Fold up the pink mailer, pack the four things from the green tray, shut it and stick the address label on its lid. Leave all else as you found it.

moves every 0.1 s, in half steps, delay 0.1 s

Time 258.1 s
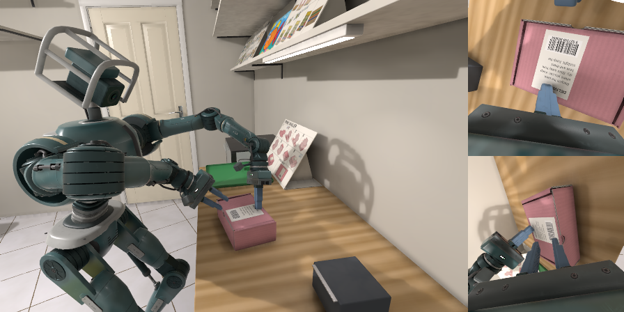C518 R483595423571566524437575479025e438532340 L514605430495592461468535588000e471539509

R500468443477458511511e416446445 L493490500
R518478439476452509500e419454455 L472488491
R521484441478452506500e435468470 L449490485
R523486445478452503510 L455500487
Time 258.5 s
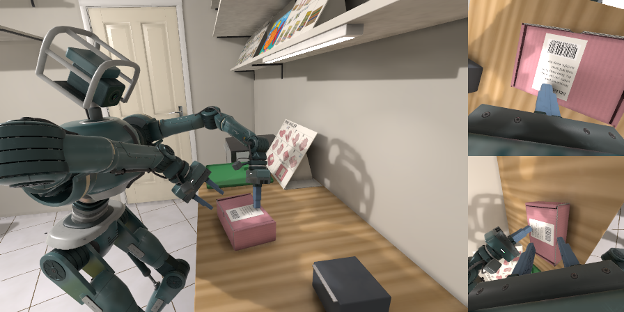C518 R480587412558576529440564453045e422520330 L511604429494592462468534588000e471537509

R524486443478454503500 L478510493
R524488443478454503511e480530473 L492516497
R525488436476448505500e491554471 L497520498
R526490427474442505511e499544482 L498522499
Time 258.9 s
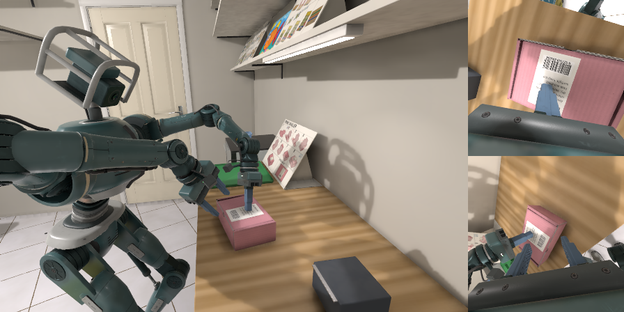C518 R485584399545582534459553426063e414521324 L505605428495592462468534588000e470535511

R527488426472440504500 L498524499
R530486425471440506511 L498522499500500503500
R531488424471440506500 L497508498
R531488424472440504507 L492492497e498486496
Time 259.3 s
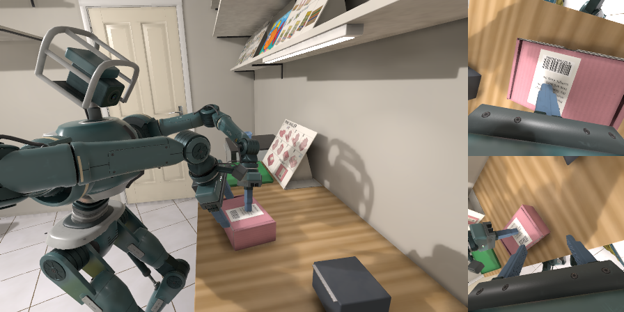C518 R491581383526591532494535406083e415527322 L505606428495592462468535588000e470535511

R525488436478450503500 L467488488
R518490451482462504500 L443490480
R510496473489478502500 L453504486
R504500491 L482516494
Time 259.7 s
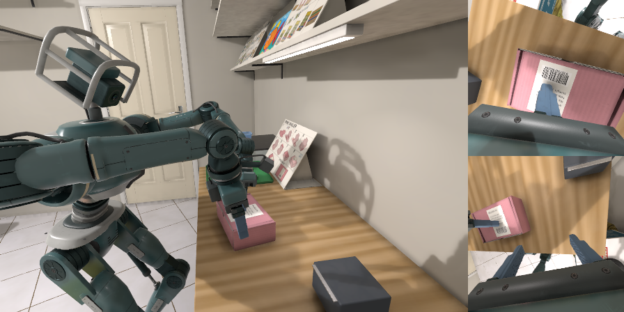C518 R496578369511596524529520406090e421527326 L498604425494592462468534588000e470531510

L496522499
R500500500 L497522500
L497522500
L497522500
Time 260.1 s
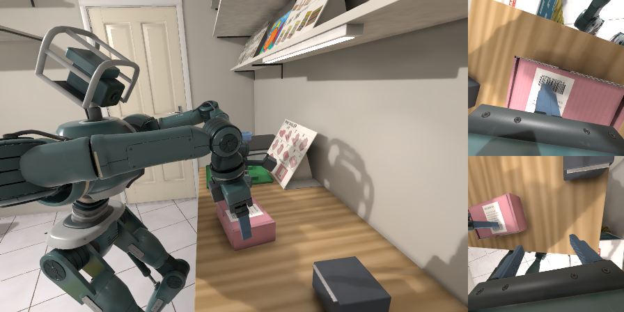C518 R496578368511597522532518407090e422527326 L496606424495592461468535588000e470532510

hold
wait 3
R504502498
hold
hold
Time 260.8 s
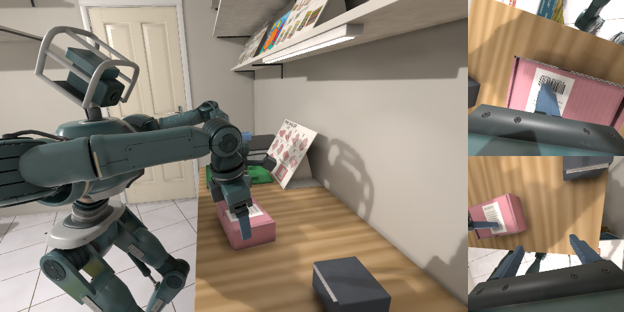C518 R497578368511597522532518407090e422527326 L496606424495592461468535588000e470532511

R503502500
hold
L497518500
L496498505
L494470511
L485448544
L473438577
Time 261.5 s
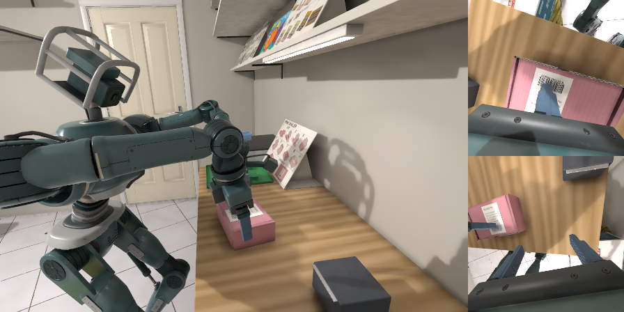C518 R497579368511597522532518407090e422527326 L495604425494592462468534588000e469530512

L466444597
L466452597500504500514
L465458588501508498509
L466464577502512497519
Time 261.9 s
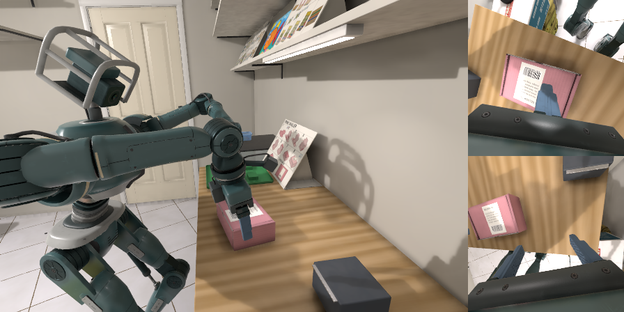C518 R497578368511597522532518407090e422527326 L489592444495592462469535588003e461523532

L468472563503518492500
L470478550504524491525
L472482541506528489500
L473484537506530489522
